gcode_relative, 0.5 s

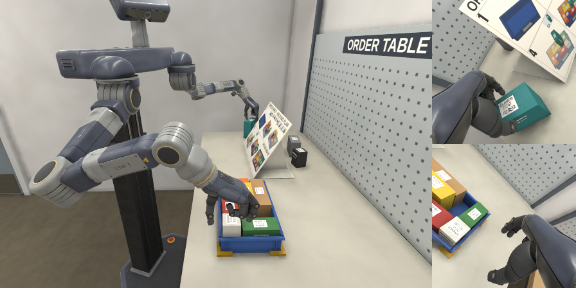R 481 -361 1041, 0 0 -100, 87 50 0, 76, tips 15 1 125, 24 92 126, 6 92 126, -10 40 66, -22 39 59. L 327 669 967, 0 0 -100, -95 30 0, 35, tips 15 -13 124, 15 -81 126, 6 -44 74, -10 -40 66, -21 -40 59. Base. Camera 602 -780 1421, -31 86 -40, 94 33 -2

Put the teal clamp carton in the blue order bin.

T1 G91 G1 X-0.1 Y-0.4 Z-0.1 A0.0 B0.0 C0.0 S75.4
T2 G91 G1 X0.0 Y0.0 Z-12.4 A0.0 B0.0 C0.0 S15.5
T2 M100 (thumb) 1.2 -18.6 -3.9
T2 M100 (index) 2.3 18.9 -3.9
T2 M100 (middle) 0.0 0.0 -3.1
T2 M100 (ring) 0.0 -0.1 -2.1
T2 M100 (little) 0.4 -0.1 -3.2
